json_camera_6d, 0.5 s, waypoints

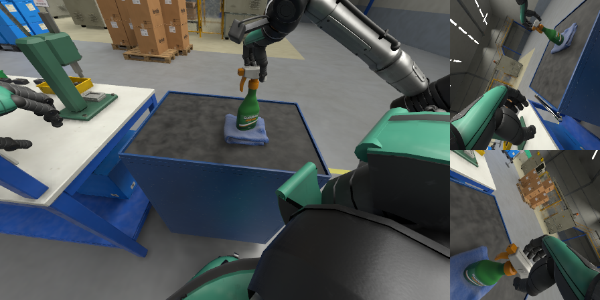R 94 -236 456, 20 45 87, -43 -76 49, 48, tips 15 15 125, 21 78 126, 4 78 125, -13 79 121, -27 81 110. L -342 -34 276, -27 25 93, -51 78 -36, 41, tips 15 -19 124, 21 -74 125, 4 -75 125, -13 -75 122, -28 -77 109. Camera 385, 5 -69 -72
{"right": {"position": [0.094, -0.236, 0.456], "rotation": [-0.882, 0.470, -0.037, -0.426, -0.761, 0.489], "gripper": 0.048, "thumb": [0.015, 0.015, 0.125], "index": [0.021, 0.078, 0.126], "middle": [0.004, 0.078, 0.125], "ring": [-0.013, 0.079, 0.121], "little": [-0.027, 0.081, 0.110]}, "left": {"position": [-0.342, -0.034, 0.276], "rotation": [0.816, 0.572, 0.085, -0.511, 0.781, -0.359], "gripper": 0.041, "thumb": [0.015, -0.019, 0.124], "index": [0.021, -0.074, 0.125], "middle": [0.004, -0.075, 0.125], "ring": [-0.013, -0.075, 0.122], "little": [-0.028, -0.077, 0.109]}}

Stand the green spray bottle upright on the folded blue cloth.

{"right": {"position": [0.088, -0.249, 0.432], "rotation": [-0.882, 0.470, -0.037, -0.426, -0.761, 0.489], "gripper": 0.050, "thumb": [0.015, 0.014, 0.125], "index": [0.021, 0.079, 0.126], "middle": [0.004, 0.078, 0.125], "ring": [-0.013, 0.080, 0.121], "little": [-0.027, 0.081, 0.110]}, "left": {"position": [-0.342, -0.034, 0.276], "rotation": [0.816, 0.573, 0.085, -0.511, 0.781, -0.359], "gripper": 0.041, "thumb": [0.015, -0.018, 0.124], "index": [0.021, -0.074, 0.125], "middle": [0.004, -0.075, 0.125], "ring": [-0.013, -0.074, 0.122], "little": [-0.027, -0.077, 0.109]}}
